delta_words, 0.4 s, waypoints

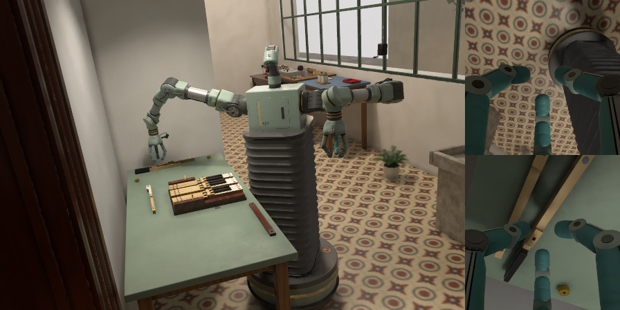R -536 698 2211, 0 100 -1, 25 -1 -97, 32, tips 0 -24 147, 21 12 147, -21 12 147. L 368 551 1529, 0 100 0, -98 0 -18, 32, tips 0 24 147, 20 -12 147, -21 -12 147. Base. Camera 771, -4 31 95, 99 12 0

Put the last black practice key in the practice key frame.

R right 3 down 56 near 8 tipaway 0t500500500i501500500m500500500 L right 0 close 1t500500500i500500500m500500500 B500500500
